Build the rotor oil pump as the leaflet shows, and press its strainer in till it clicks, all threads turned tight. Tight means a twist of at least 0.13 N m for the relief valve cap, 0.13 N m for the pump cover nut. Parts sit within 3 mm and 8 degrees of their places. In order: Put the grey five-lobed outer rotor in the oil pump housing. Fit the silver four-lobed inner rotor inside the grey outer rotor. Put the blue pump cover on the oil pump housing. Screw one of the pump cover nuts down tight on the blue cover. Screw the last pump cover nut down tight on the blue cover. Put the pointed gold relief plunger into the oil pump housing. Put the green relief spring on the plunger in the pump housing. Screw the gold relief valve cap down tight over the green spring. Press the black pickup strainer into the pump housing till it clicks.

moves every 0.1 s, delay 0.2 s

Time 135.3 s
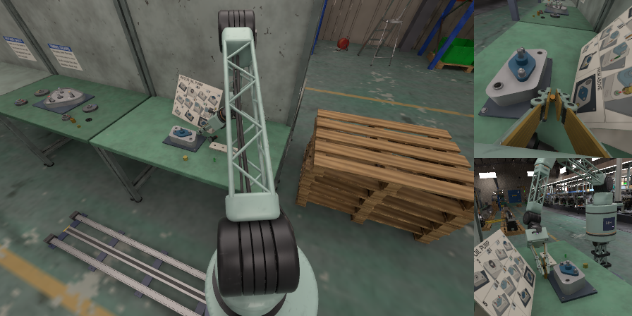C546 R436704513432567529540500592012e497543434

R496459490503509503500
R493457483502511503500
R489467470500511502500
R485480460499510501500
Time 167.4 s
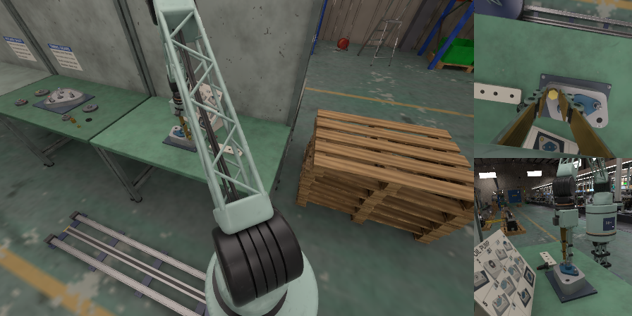C546 R425692484500600500404500528033e454518412

R500500500500460500500
R500500500500459500500
R501500501500459500500
R500500500500460500500
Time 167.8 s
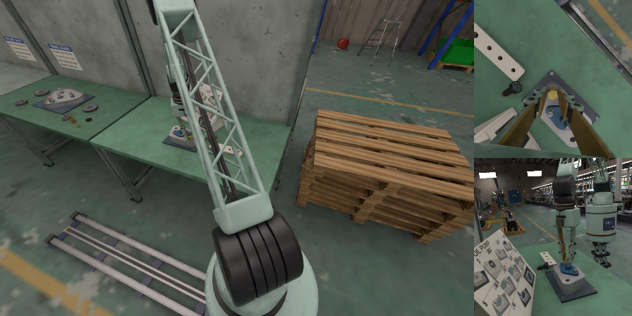C546 R425692484500600500406500467033e454518412

R500500500500460500500
R500500500500460500500
R500500500500460500500
R500500500500459500500
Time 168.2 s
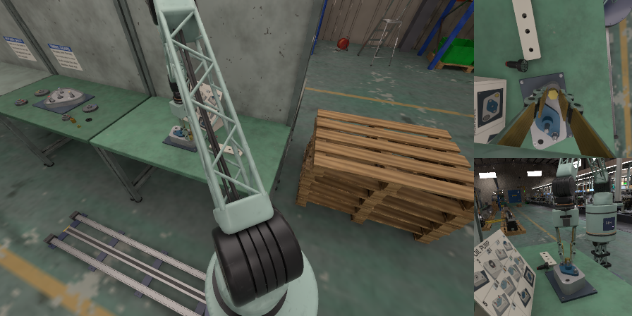C546 R425692484500600500443500418033e454518412

R500500500500459500500
R500500500500460500500
R500500500500460500500
R500500500500460500500
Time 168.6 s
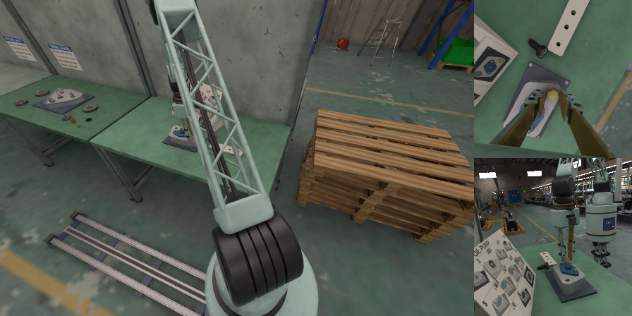C546 R425692484499600500502500400033e454518412

R500500500500460500500
R500500500500459500500
R500500500500459500500
R500500500500461500500
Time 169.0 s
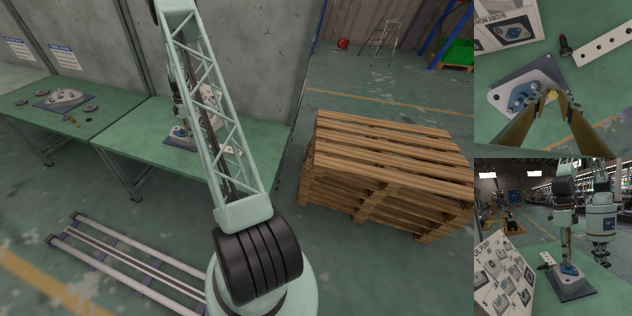C546 R425692484500600500559500420033e454518412

R500500500500474500500
R500500500500490500500
hold
R500500500500500500467
